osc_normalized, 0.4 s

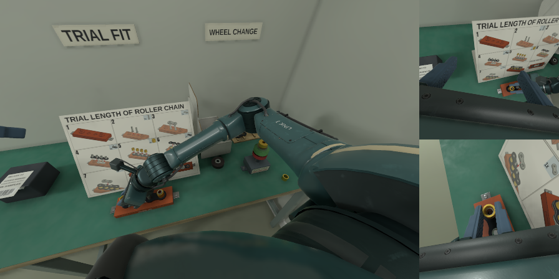R 422 106 60, 28 65 -71, 92 -39 0, 21. L 512 244 333, 56 -43 -71, -61 -80 1, 110. Base. Head -29 42. Camera 103 -40 510, 65 -35 -67, -48 -88 0

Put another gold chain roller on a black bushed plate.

[-0.002, -0.003, -0.088, 0.000, 0.000, 0.000, 1.00, 0.000, 0.000, 0.000, 0.000, 0.000, 0.000, -1.00, 0.000, 0.000, 0.000, 0.000, 0.000]
